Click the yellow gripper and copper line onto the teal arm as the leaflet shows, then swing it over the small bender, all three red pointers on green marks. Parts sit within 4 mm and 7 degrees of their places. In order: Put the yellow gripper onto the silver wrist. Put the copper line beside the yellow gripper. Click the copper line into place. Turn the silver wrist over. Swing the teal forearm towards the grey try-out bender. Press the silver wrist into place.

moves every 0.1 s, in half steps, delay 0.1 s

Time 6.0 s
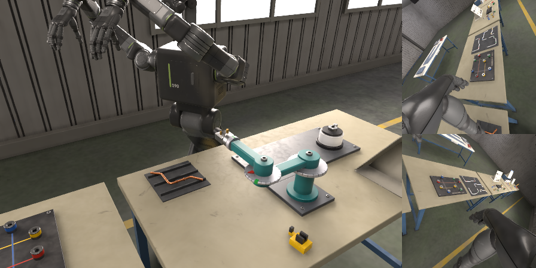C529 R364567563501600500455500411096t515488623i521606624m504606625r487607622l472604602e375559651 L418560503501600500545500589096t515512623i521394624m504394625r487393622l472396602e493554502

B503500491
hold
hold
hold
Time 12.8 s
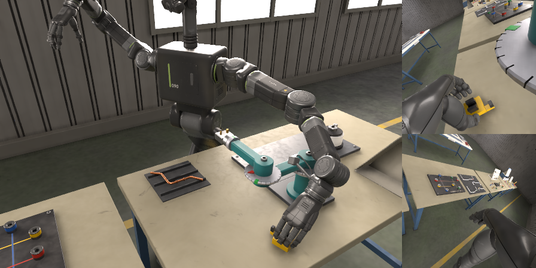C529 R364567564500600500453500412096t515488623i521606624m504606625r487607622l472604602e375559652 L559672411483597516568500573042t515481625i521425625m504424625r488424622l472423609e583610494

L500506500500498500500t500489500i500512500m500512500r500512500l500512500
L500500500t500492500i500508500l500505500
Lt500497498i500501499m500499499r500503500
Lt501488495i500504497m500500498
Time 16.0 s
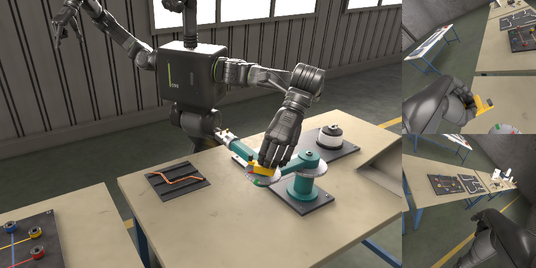C529 R364567564500600500453500412072t515488623i515605624m506544575r490540567l478539560e375559652 L534608418480597510541499591021t515470623i520434625m504434625r488439622l472437609e589589498

L373478551501480502500
L373478551501480502500
L374478552501482502500
L376480551501482502500e441470462
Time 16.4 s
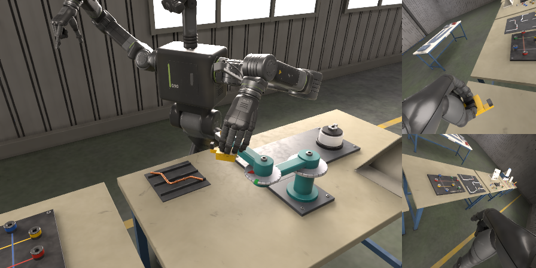C529 R364567564500600500453500412072t515488623i515605624m506544575r490540567l478539560e375559652 L509604428478597506528500596021t515470623i520434625m504434625r488439622l472437609e582587493

L376480551502482499500e435464463
L374480552500482500500e421458461
L374480552500484500500
L376478551501486502500
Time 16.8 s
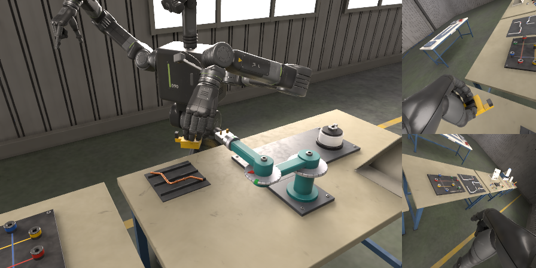C529 R364567564500600500453500412072t515488623i515605624m506544575r490540567l478539560e375559652 L484601439478597504516500599021t515470623i520434625m504434625r488439622l472437609e567579485

L383480548500488500500
L396482542500488500500
L418486533500492500500e421468489
L447490524501494502500
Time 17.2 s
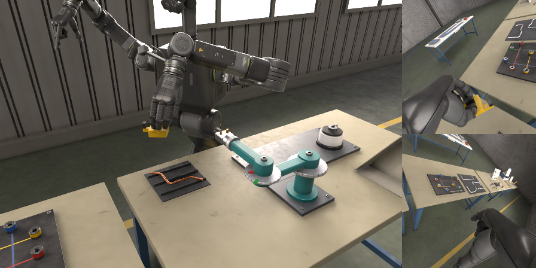C529 R363567564501600500453500412072t515488623i515605624m506544575r490540567l478539560e375559652 L461597448478597502507500600021t515470623i520434625m504434625r488439622l472437609e548573481

L475494512
hold
hold
hold
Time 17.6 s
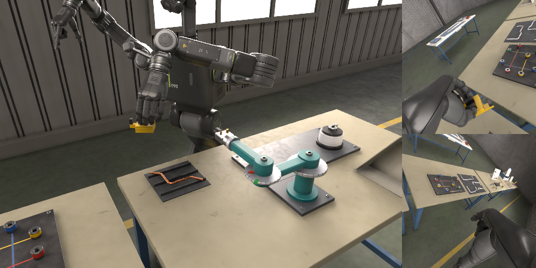C529 R363567564501600500453500412072t515488623i515605624m506544575r490540567l478539560e375559652 L456596450477597502505500600021t515470623i520434625m504434625r488439622l472437609e545571481

Lt500484495i500512496
hold
hold
L505498502
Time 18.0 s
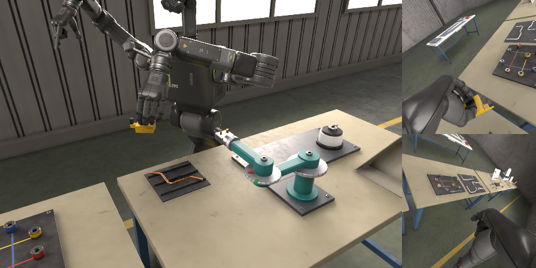C529 R363567564501600500453500412072t515488623i515605624m506544575r490540567l478539560e375559652 L456596450477597502506500600021t514470623i521435625m504434625r488439622l472437609e545572481

L507498501
hold
hold
hold
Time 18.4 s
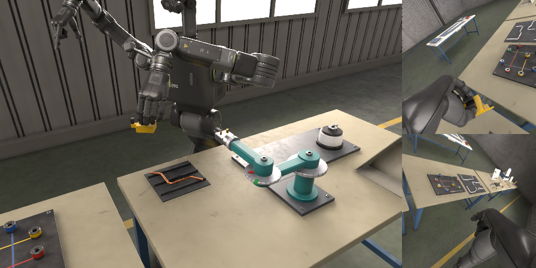C529 R363567564501600500453500412072t515488623i515605624m506544575r490540567l478539560e375559652 L457597450477597502506500600021t514470624i521435625m504434625r488439622l472437609e546572481

hold
Lt502483496 B498500507
B493501519
B488501533
B485502545
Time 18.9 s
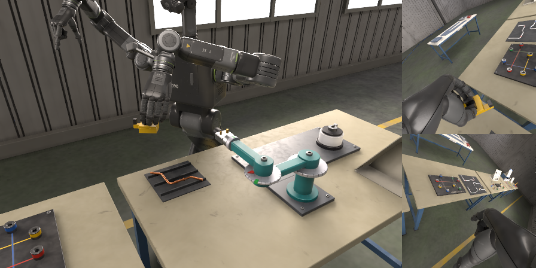C529 R365567560501600500457500410072t515488623i515605624m506544575r490540567l478539560e373559648 L462597450477597501502499600021t514471624i521435625m504434625r488439622l472437609e553572487

Lt503483494i500511497 B481502555
L503496501500500500500 B478502563
B475501570
B475501573
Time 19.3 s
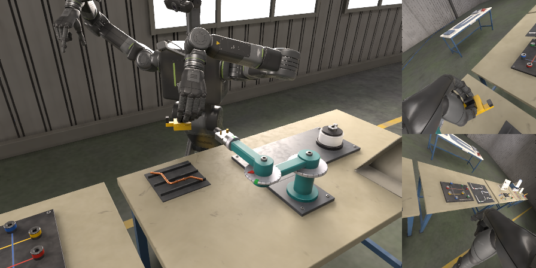C529 R377567548501600500473500404072t515488623i515605624m506544575r490540567l478539560e369559634 L492597456477597497484499599021t515470624i521435625m504434625r488439622l472437609e575571509

B475502574
B475502572
B476502568
L503498501 B479502561
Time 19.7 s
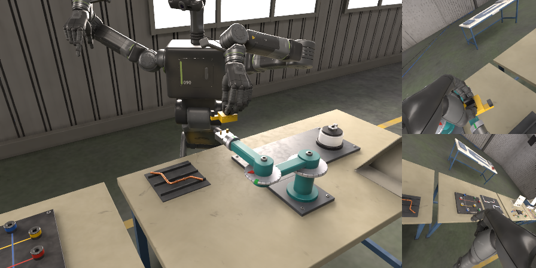C529 R393567534500600500495500400072t515488623i515605624m506544575r490540567l478539560e367559617 L526596471479597492463499593021t515470624i521435625m504434625r488439622l472437609e595572540

B482501553
B486501541
B490501528
B495501515
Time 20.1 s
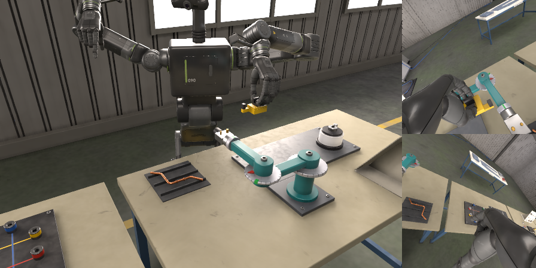C529 R406567528500600500510500400072t515488623i515605624m506544575r490540567l478539560e367559607 L547596485480597489450500586021t515470624i521435625m504434625r488439622l472437609e604572560

hold
hold
hold
hold
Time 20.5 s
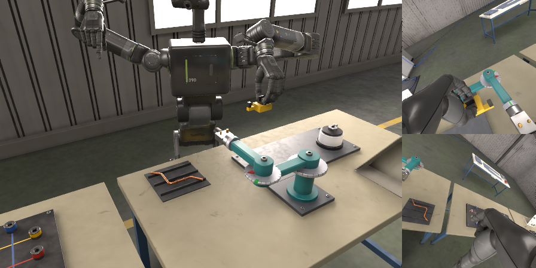C529 R407567527500600500511500401072t515488623i515605624m506544575r490540567l478539560e367559606 L549597486480597489448499586021t515470624i521435625m504434625r488439622l472437609e605572561

hold
hold
hold
hold
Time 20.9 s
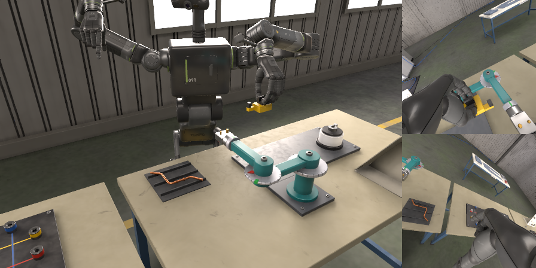C529 R407567527501600500511500401072t515488623i515605624m506544575r490540567l478539560e367559606 L549596486480597489448500586021t515470624i521435625m504434625r488439622l472437609e605572561

R503520501t500503501i500493502 L489504501
R503548501t500508501i500487501 L476514501
R500586500t500511501i500485498 L454526502
R498606501t500512500i500489494 L444530503
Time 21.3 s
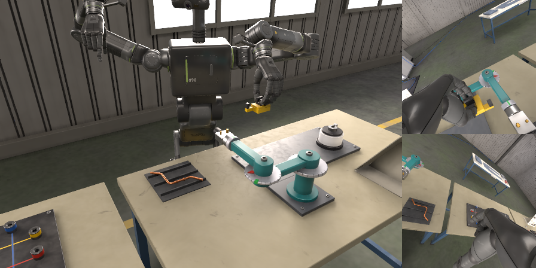C529 R408573527500600500511500401060t515494624i515594626m506544575r490540567l478539560e364567605 L546598486480597489448499586021t515470624i521435625m504434625r488439622l472437609e603572559

R500592500t500510497i500490486 L447528501
R503564501t500510491i501489485 L459522502
R504544503t500512483i501490489e489596441 L470518501498498501500
R508540503t500510486i501490496e504628403 L475516503
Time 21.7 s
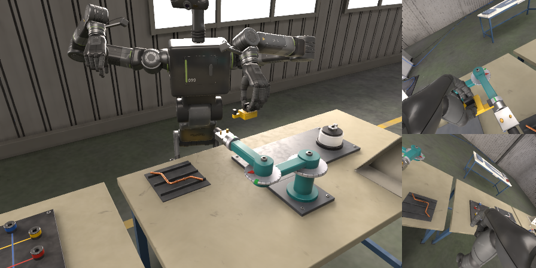C529 R407590527501600500511500401037t516509618i516578609m506544575r490540567l478539560e359588597 L535604486480597489448500586021t515470624i521435625m504434625r488439622l472437609e598573555

R506540499t501511491i501490499 L472516502
R502544499t501510497i500495500 L470516501499500498500
R503562496501498502500t502511499i501495500 L459522502
R514594493501494502500t500501500i500498500m500500499r500500499l500500499e531614476 L443530506e461498475
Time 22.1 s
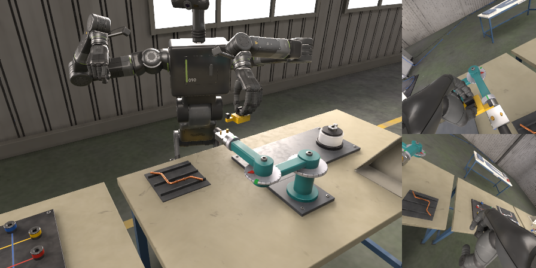C529 R408599526501600500511500401018t517523606i517568607m506544575r490540567l478539560e363611581 L529608486481597488447501585021t515470624i521435625m504434625r488439622l472437609e594574551

R532614480501490502500t499495500i500499500e518588514 L438534506
R555610462501488502500t500499500i500498500e496526538 L451526504
R573594449501486502500t500503500 L469516504
R582574444500484500500m500500501e510500471 L488506503
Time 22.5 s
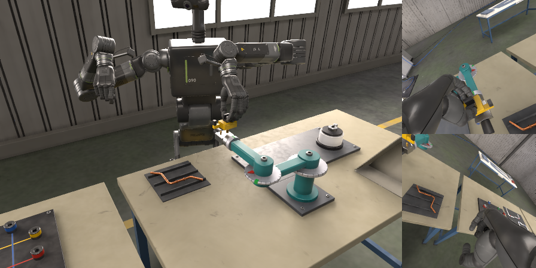C529 R415620521500600501518501402016t517523607i517566608m506544574r490540566l478539559e364619584 L518614487481597487447501585021t515470624i521435625m504434625r488439622l472437609e586574547

R586560440500484500500t501505500e535532430
R593556430497484499500t501506498i501494498m500500499e550548416
R599558425497482499500t500501500i500499500m500500501
R603564423497482499500t500501499i500498499m499500500
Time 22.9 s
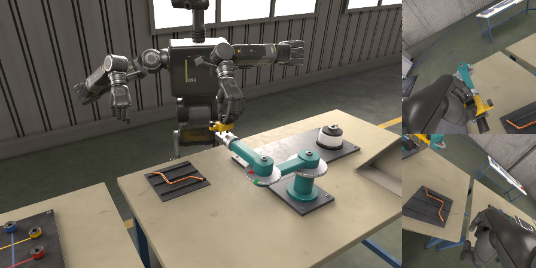C529 R432633508500600501529501404008t517530606i518562607m506544574r490540566l478539559e373627568 L517615487481597487447501585021t515470624i521435625m504434625r488439622l472437609e586575547

R604564425497482499500t500500501i499503501m500500501
R604564425498482501500
R602564426498482501500 Lt503483495m501507497
R596574429497482499500
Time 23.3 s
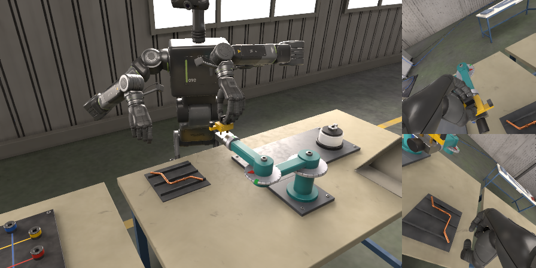C529 R452647493500600501541501409009t517530607i518564608m506543574r490540566l478539559e390637554 L517615487481597487447501585021t515470624i521435625m504434625r488439622l472437609e586575547

R588586435497484499500
R570600448497488499500
R552604461496494500500
R531590476
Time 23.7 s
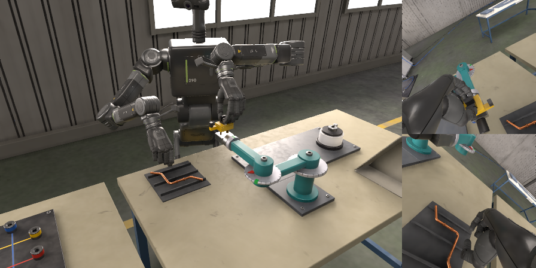C529 R468665481500600501550501413009t517530607i518565608m506543575r490540566l478539559e402645551 L518615487481597487447501585021t516471624i521435625m505434625r488439622l472437609e586574547

R516564488497498499500
R506534495
hold
hold
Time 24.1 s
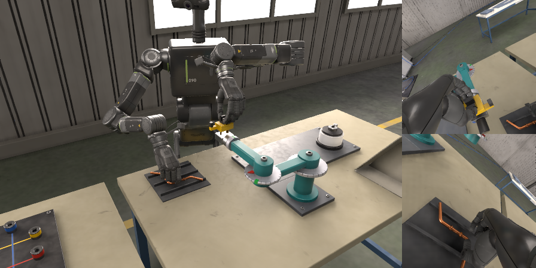C529 R471676478500600500551500414009t517530607i518565608m506543575r490540566l478539559e404648552 L517615487481597487447501585021t516471624i521435625m505434625r488439622l472437609e586574547

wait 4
R501496502
hold
hold
R502496504
hold
hold
L502500504498502501500
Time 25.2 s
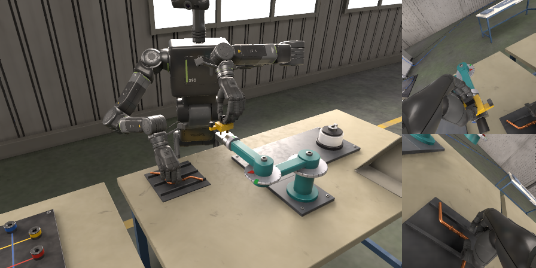C529 R471676478500600500551500414009t517530607i518565608m506543575r490540566l478539559e404648552 L517615487481597487447501585021t516471624i521435625m505434625r488439622l472437609e586575547

L502502504499506503500
L503508505
L504510503
L502514504
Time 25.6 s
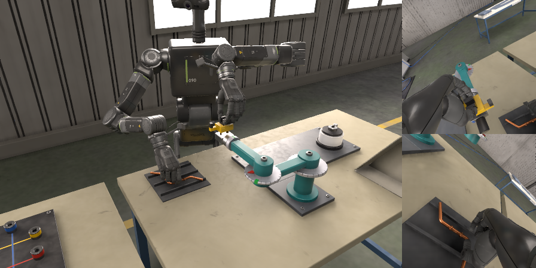C529 R471676478500600500551500414009t517530607i518565608m506543575r490540566l478539559e404648552 L518617487480597488450500586021t516471624i521435625m505434625r488439622l472437609e587576547

L501514502
L501516502
L501516502
L502518504
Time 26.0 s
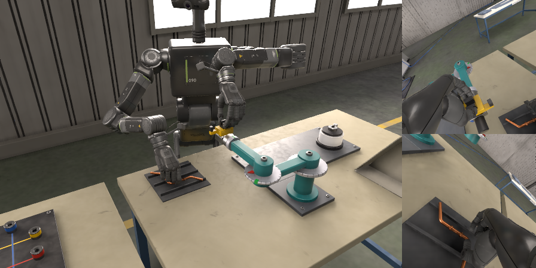C529 R471676478500600500551500414009t517530607i518565608m506543575r490540566l478539559e404648552 L518620487480597488450501586021t516471624i521435625m505434624r488440622l472437609e588578547

L500520504
L499526503
L501532502
L501536502t501481494i499510497m499505499
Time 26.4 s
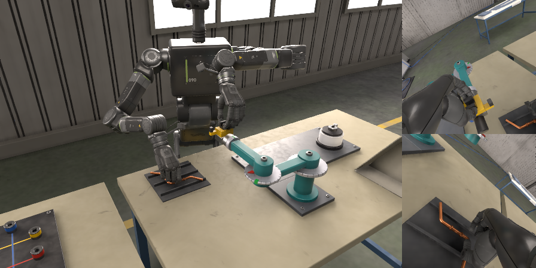C529 R471676479500600500551500414009t517530607i518565608m506543575r490540566l478539559e404648552 L518621487480597486450502587020t516471624i521435625m505435624r488440621l472437609e588579547

L501538502
hold
R501500497
L501526502
L501514502
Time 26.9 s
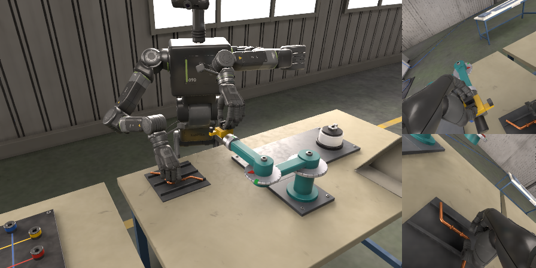C529 R471676479500600500551500414009t517530607i518565608m506543575r490540566l478539559e404648552 L518621487480597485450503587020t516470624i521435625m504435624r488440621l472437609e588579547

L501502502
L501490502
L502488504
hold
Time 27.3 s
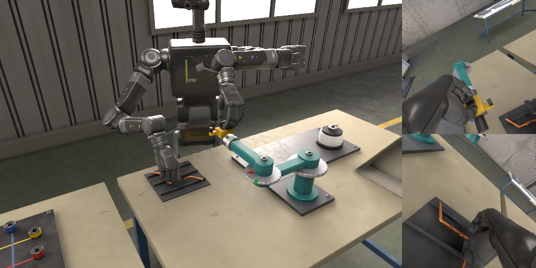C529 R471676478500600500551500414009t517530607i518565608m506543575r490540566l478539559e404648552 L517620487480597488450500587021t515470624i521435625m504434625r488439622l472437609e587579547

hold
hold
hold
R502508504 L502496504t501490497i500506498m500503499
R504518503 L502498504t500499500i500501500m500501500
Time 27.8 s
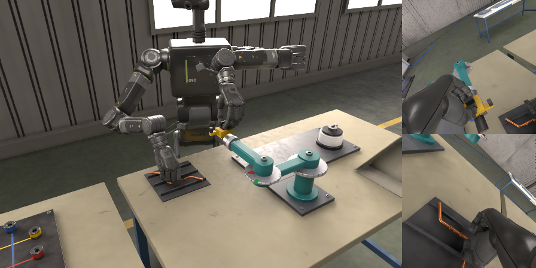C529 R471677478500600500551500414009t517530607i518565608m506543575r490540566l478539559e404648552 L517620487480597488450501586021t515470624i521434625m503434625r488439622l472437609e588579547

R504522503 Lt500501500i500499500m500499500r500499500l500499500
R503518501 Lt500501500i500499500m500498500r500498500l500498500
Lt500502500i500498500m500498500r500497500l500497500
Lt500502500i500498500m500497500r500497500l500497500
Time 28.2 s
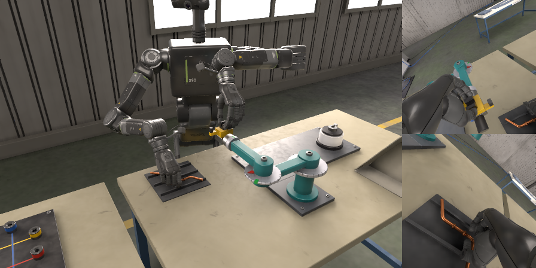C529 R471681478500600500551500414009t517530607i518565608m506543575r490540566l478539559e405650553 L518620487480597487450501586026t515472624i521432625m503431626r488437622l472435609e588579547

Lt500508500i500493500m500493500r500490500l500489500
Rt500505500i501495500 Lt500511500i500490500m500491500r500486500l500487500
R501498502 Li500493500r500489500l501488500
Ri501495500 Lm501497500r500493500
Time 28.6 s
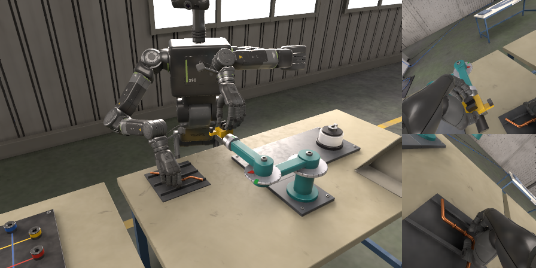C529 R471681478500600500551500414004t517533607i518561608m506543575r490540566l478539559e405650553 L518620487480597488450501586045t515482624i521423625m503423626r487424622l472422609e588579547

Ri500495500 Lt500502500i500499500
R501498502t500501500i500495500
Rt500502500i500495500 L501498502t500501500
Rt500503500i501495500
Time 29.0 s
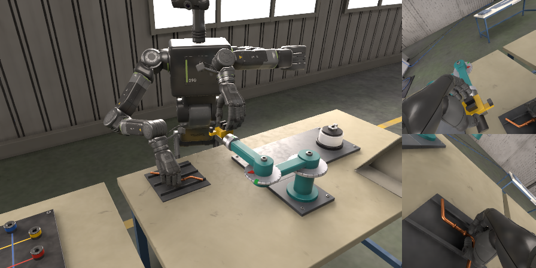C529 R471681478500600500551500414000t517535607i519556608m506543574r490540566l478539559e405650553 L518620487480597488450500586047t515484624i521422625m504422626r487421622l473419609e588579547

Rt501501498i501497498
Rt501509494i502490493m500500497r500501498l501501498
Rt502517488i503484487r500500497
Rt502519488i504483487m500500497r500500497l501501497
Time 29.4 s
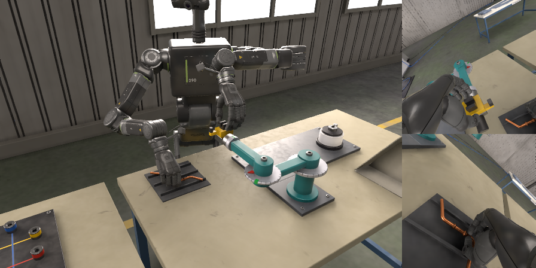C529 R471681478500600500551500414000t518537605i519554607m506543572r490540564l479539558e405650553 L518620487480597488450500586047t515485624i521422625m504422626r487421622l473419609e588579547

Rt502519488i504482487m500500497r500500497
Rm500500497r500500497l500500498
Rt503518489i504481487m500500497r500500497l500500498
Rm500500497r500500497l500500498
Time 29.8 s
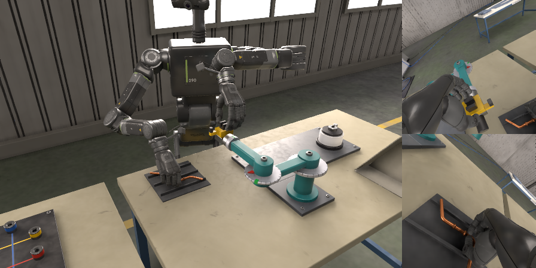C529 R471681478500600500551500414000t518538605i519553608m506544569r490540560l479540555e405650553 L518620487480597488450500586047t515485624i521422625m504422626r487421622l473419609e588579547

hold
Ri504482486m500500497r500501497l500501498
hold
Rm500500497l500501498
Rm500501498r499501499
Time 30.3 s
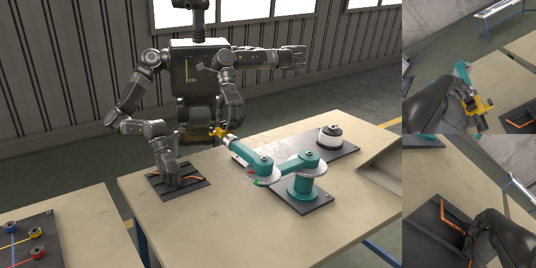C529 R471681478500600500551500414000t518537605i519553608m507544564r490541557l478541552e405650553 L518620487480597488450500586047t515485624i521422625m504422626r487421622l473419609e588579547

L502498504
hold
Rr500502499l500501500
hold
R501498502
R501496502 L501494502
R501488502 L501480502e497482504
R501478502 L503460505500502500500e502474508
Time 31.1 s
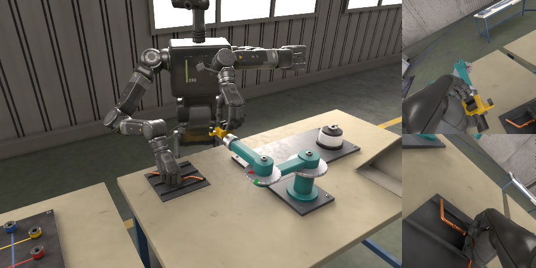C529 R471681478500600500551500414000t518537605i519553608m506545563r490543556l478542551e405650553 L518620487480597488450500586047t515485624i521422625m504422626r487421622l473419609e588578547

R501462502 L518436514498508496500
R501446502 L539424525495518494500
R501422502 L569434542493530490500
R502400504 L594454556489538487500
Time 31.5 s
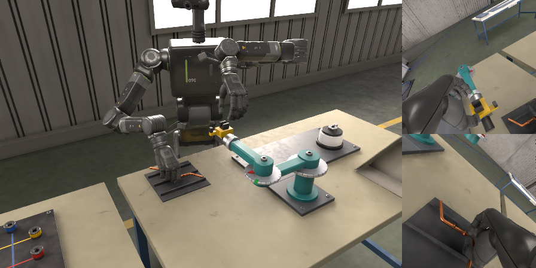C529 R471673478500600500551500414000t518537605i519553608m506545563r490543556l478542551e404646550 L522608490482597487457504590047t515485624i521422625m504422626r487421622l473419609e595573553

R504382503 L605470565488544484500e613512594
R504378503 L608474566486546480500e607518606
R501378502 L605472565486546480500e598526615
R498378501i505481485 L602474564484542481500e588536622
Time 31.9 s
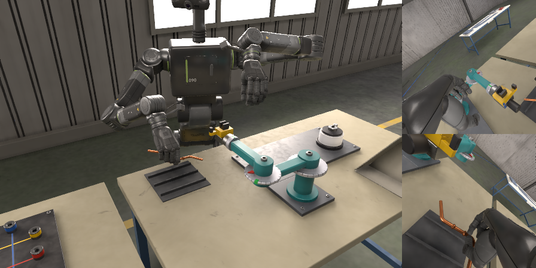C529 R472650478500600500551499414000t518537605i519553608m506545563r490543556l478542551e406637542 L543602502489598483487516598047t515485624i521422625m504422626r487421622l473419609e617576573

R501376502 L596476560485536483500
R504376503501502502500 L584478555489530486500
R522382505 L563482543492522488500
R543392506 L543488528495514494500
